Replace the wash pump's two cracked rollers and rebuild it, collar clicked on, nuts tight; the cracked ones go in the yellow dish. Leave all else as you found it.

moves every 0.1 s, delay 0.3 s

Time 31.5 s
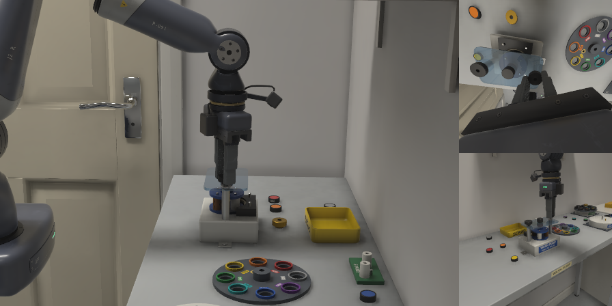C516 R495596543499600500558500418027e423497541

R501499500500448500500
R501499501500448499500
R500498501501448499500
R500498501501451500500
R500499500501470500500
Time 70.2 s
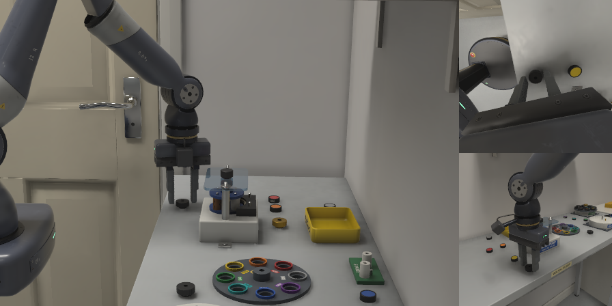C516 R473621588500600500598500518035e424500562

R502478496500517500500
R503478495500517500500
R505479493500518500500
R506480491500518500500
R506480490500518500500
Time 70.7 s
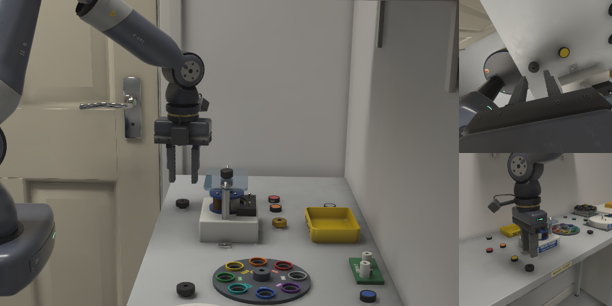C516 R474608587500600500598500481035e417496557

R507481489500518500500
R508483488500517500500
R509484487500517500500
R509485486500518500500
R510486485500518500500
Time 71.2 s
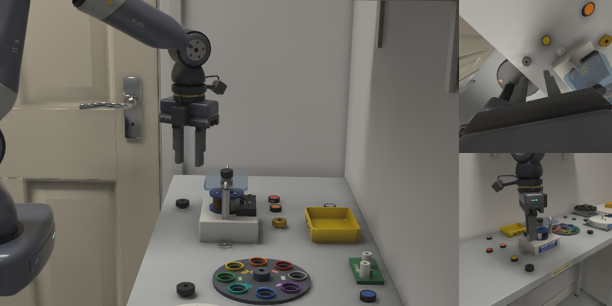C516 R478598582500600500586500450035e413494553

R510487484500518500500
R511488484500518500500
R511490483499518500500
R512491483499517500500
R512491483500517500500
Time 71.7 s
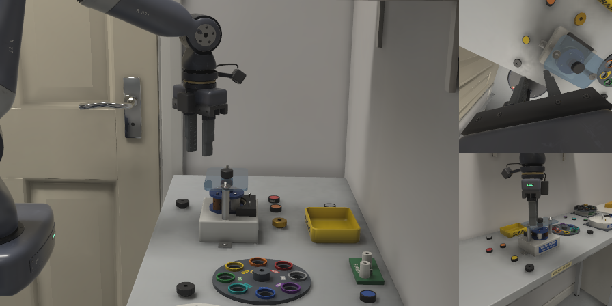C516 R483591574500600500564500424035e413493550

R512492483500517500500
R512493482500518500500
R512495482500518500500
R512498482500518500500
R512503483500517500500
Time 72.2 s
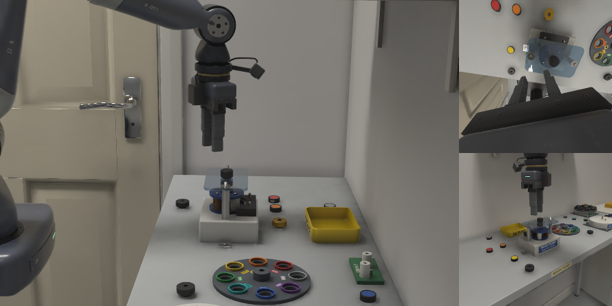C516 R489587566500600500540500408035e415494548

R510508486500517499500
R505513491499517499500
R501513495499514500500
R500508498500508500500
hold
